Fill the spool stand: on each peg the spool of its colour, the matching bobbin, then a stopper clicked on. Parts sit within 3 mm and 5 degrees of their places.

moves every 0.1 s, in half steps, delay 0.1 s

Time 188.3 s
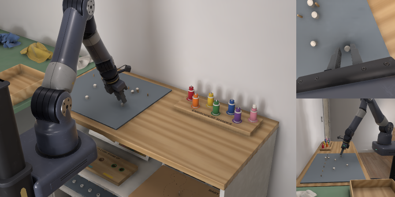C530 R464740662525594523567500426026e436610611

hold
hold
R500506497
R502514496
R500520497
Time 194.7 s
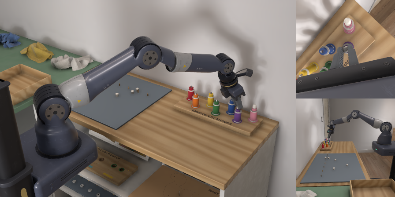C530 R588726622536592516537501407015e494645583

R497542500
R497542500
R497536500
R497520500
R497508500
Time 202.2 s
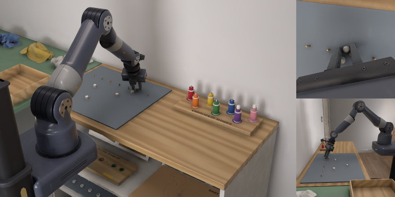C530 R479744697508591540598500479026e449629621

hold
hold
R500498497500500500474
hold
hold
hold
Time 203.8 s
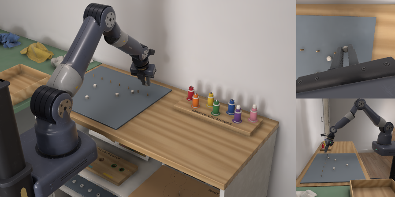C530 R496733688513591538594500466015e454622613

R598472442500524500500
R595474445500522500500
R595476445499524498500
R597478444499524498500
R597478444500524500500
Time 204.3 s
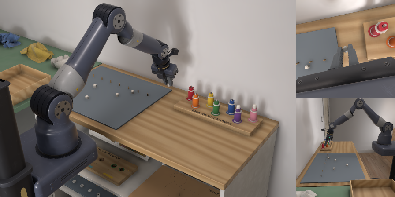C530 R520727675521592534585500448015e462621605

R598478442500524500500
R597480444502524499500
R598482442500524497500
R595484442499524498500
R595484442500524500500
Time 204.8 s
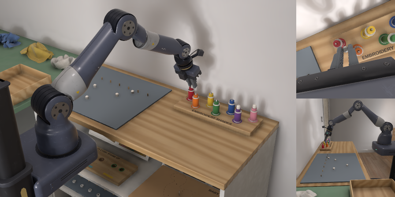C530 R549721659529591528570500429015e474626597

R598486442500524500500
R597488444500524500500
R594490443502524499500
R586492447500522497500
R577496452499518498500
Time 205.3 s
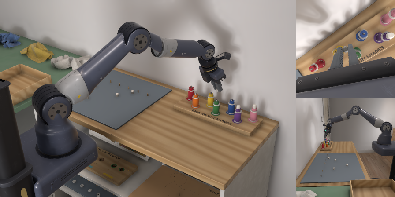C530 R575719644534591522553500415015e486637592

R559504465500514500500
R539510477502510499500
R518508487500506497500
R508504493
hold
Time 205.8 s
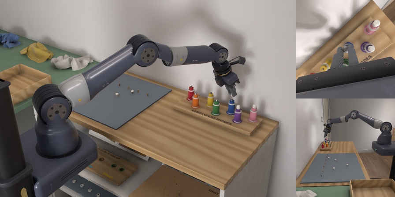C530 R585721639537591519546500411015e491646590

hold
R497498500
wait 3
R497498500
R496498501
hold
hold
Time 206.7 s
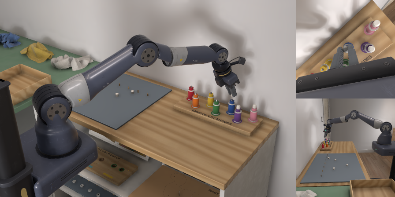C530 R585721639537591519546500411015e491646590

hold
R499506498
R497516497
R497518497
R499514498
R499512498
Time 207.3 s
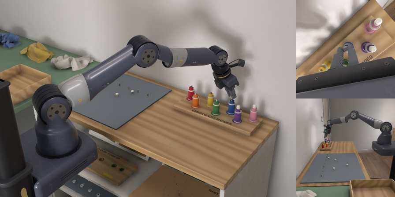C530 R584724639536591519546500411015e491647590

R499512498
R499520498
R499526498
R499534498
R499542498
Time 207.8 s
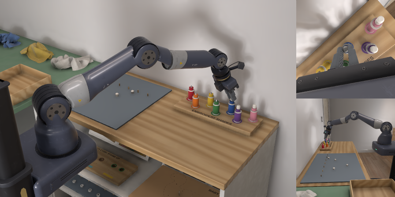C530 R585726639538591519546500411015e491648590

R496544498
R496536498
R496522498
R496510498
R496500498
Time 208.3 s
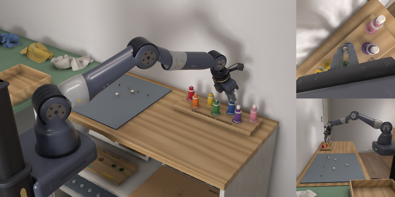C530 R585727639538590519546500411015e491648590

R497492497498500504500
hold
hold
R499490498500500500511
hold
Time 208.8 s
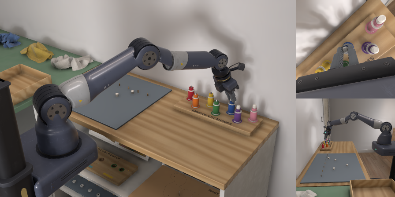C530 R585727639536591519546500411015e492649590

hold
R496500498
R497500500
R497494500
R497486500
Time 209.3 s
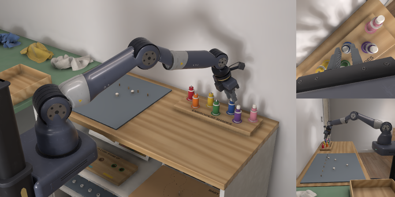C530 R585726639536591519546500411026e492649590

R494474502
R484464506
R457468518498496501500
R431476533498490504500
R409488544497488505500
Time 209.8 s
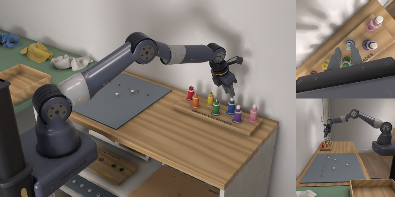C530 R580720641535592519547500412026e489642591

R398498547497488505500
R395504550497486505500
R395506550497486505500
R397508549497486505500
R395512550495486507500
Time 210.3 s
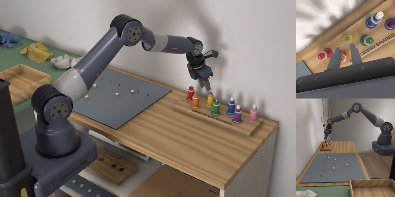C530 R551720655528594520558500419026e474626598

R395514550495488507500
R395516550495488507500
R397516549497486505500
R398518547497486505500
R398518547497488505500
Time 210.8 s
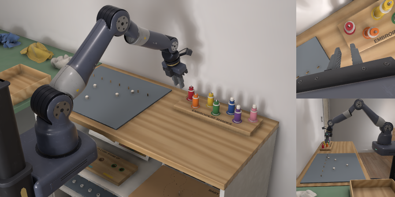C530 R526724667522596519567499425026e465622604

R397518549497488505500
R397520549497486505500
R400524546495486507500
R402526545494488505500
R402526545495488504500
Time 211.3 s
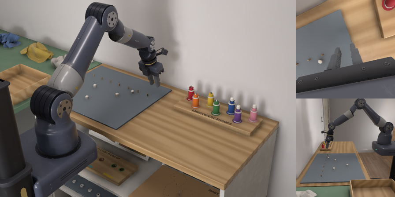C530 R499730680515597517575500434026e454622613

R407528542497488505500
R422528535498490504500
R441526527497492503500
R461522515498494501500
R478514508
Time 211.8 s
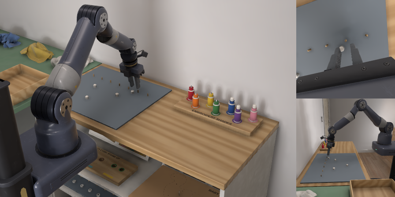C530 R475738691510598514582499442026e444628622

R491508502
hold
hold
R500498497
hold
hold
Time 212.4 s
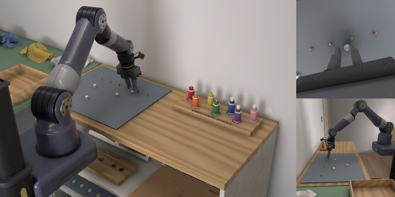C530 R473740692510598514582500443026e444628623

hold
R502498496
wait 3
R502506496
R502514496
R502518496
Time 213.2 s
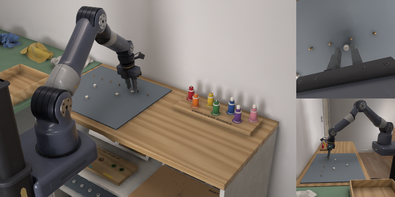C530 R474741691510598514582500443026e444629623

R502518499
R500514497
R499506498
hold
hold
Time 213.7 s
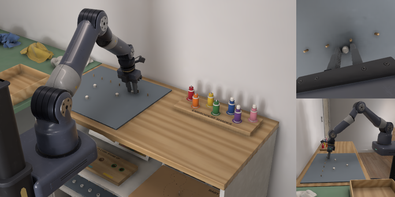C530 R474745691510598514582500443026e445631624

R500498497500500500474
hold
hold
hold
hold
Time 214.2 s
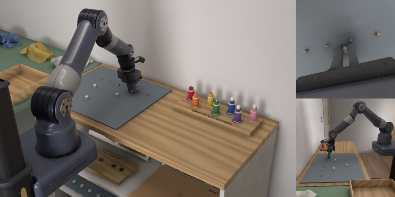C530 R474745691510598514582500443015e445631624

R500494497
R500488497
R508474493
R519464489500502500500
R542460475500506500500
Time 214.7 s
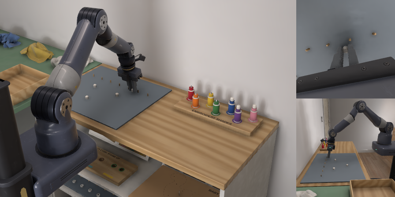C530 R476741690510598514582500442015e445628622

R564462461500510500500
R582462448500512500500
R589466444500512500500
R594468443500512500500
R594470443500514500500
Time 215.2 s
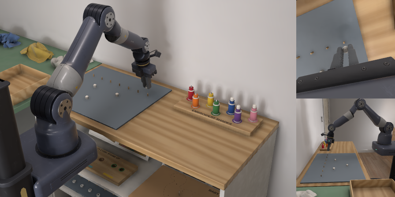C530 R497731678511598513575500434015e454623613

R592472445500514500500
R592474445500512500500
R592476442499512498500
R592478442499514498500
R595478442500514500500
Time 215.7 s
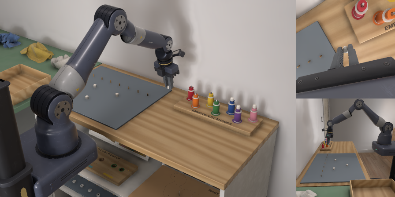C530 R523725663513599511566500425015e466623604

R594480443500512500500
R595480442499514498500
R595482442499514498500
R594484443502512499500
R592488442502512499500
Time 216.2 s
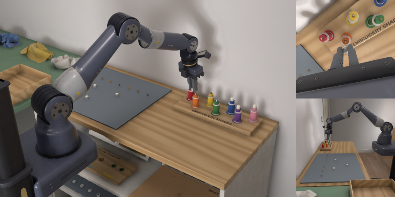C530 R548720649514599510557500418015e478630597

R586492447500512500500
R576498453500512500500
R557504465499510498500
R537506476500506497500
R519506489
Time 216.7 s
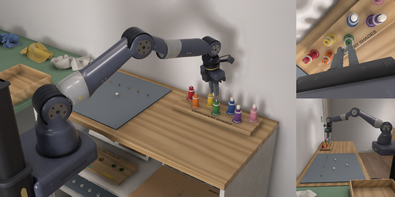C530 R567720638515599509549500413015e487641592

R508506493
hold
hold
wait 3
R497498500
R496498501
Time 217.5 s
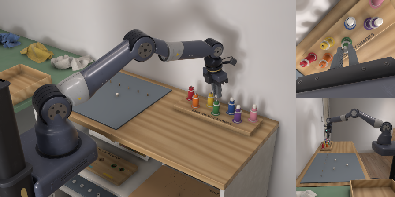C530 R568721638515598509549500413015e488642592

hold
hold
hold
R499508498
R499516498
R499518498
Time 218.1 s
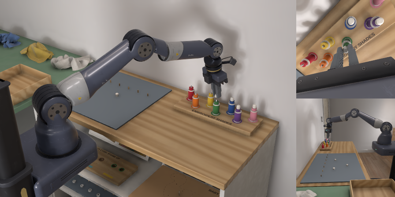C530 R567722638515598509549500413015e488642592

R499512498
R499512498
R499514498
R499518498
R499524498
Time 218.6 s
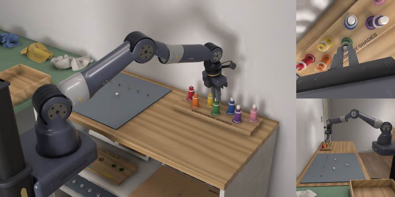C530 R568726638515598509549500413015e488644593

R499532498
R499540498
R499538498
hold
R497522497
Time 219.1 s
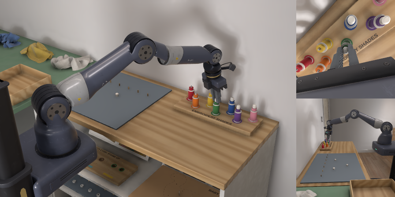C530 R568728638517598509549500413015e489645593

R497510497
R497502497
R497494497
hold
hold
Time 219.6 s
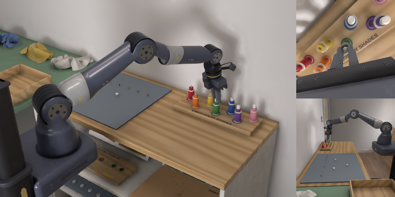C530 R568728638516598509549500413015e489644593

R499498498
hold
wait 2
R499498498500500500511
hold
hold
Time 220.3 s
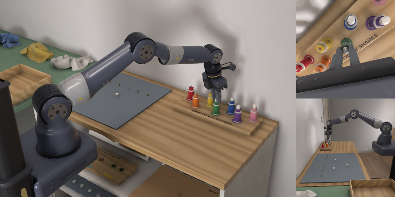C530 R568728638516598509549500413023e489644593

hold
R497496500
R497490500
R496480498
R493470501
R480466507500496500500
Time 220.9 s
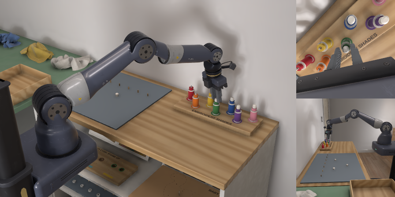C530 R567726638515598509549500413026e488643593

R452476520500490500500
R427486531502486499500
R405494539502482499500
R397500543500480500500
R394504546500480500500
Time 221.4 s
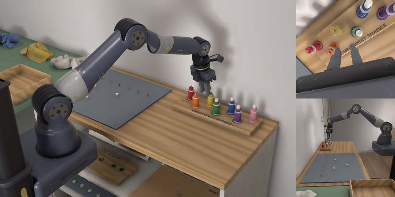C530 R550721645515598511559500419026e477627595

R396508544502480499500
R395508543502480499500
R393510544502480499500
R393512544502478499500
R397512543503478500500
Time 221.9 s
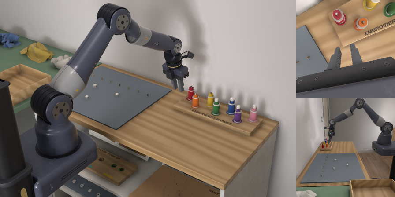C530 R521724657514598515573499432026e463617600

R396514544503480500500
R397516543502480499500
R395518543500480500500
R395516543503480500500
R395518543503480500500
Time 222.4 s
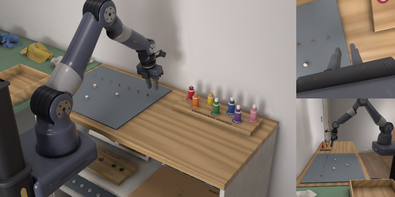C530 R496728668512598518584499446026e453614606

R396520542503480500500
R399522542503480500500
R402524542503480500500
R411526537500482500500
R424526531500484500500
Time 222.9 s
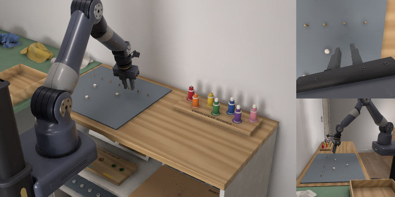C530 R466735681509597522593500464026e439616615

R444524521503490500500
R464518513503494500500
R483512504
R496506501
hold
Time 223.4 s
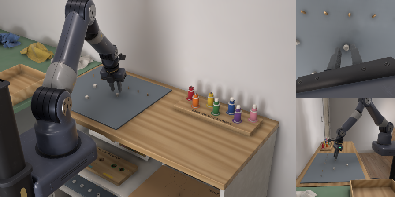C530 R455740685508597523595500470026e435619619

hold
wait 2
R503498497
R505498496
hold
hold
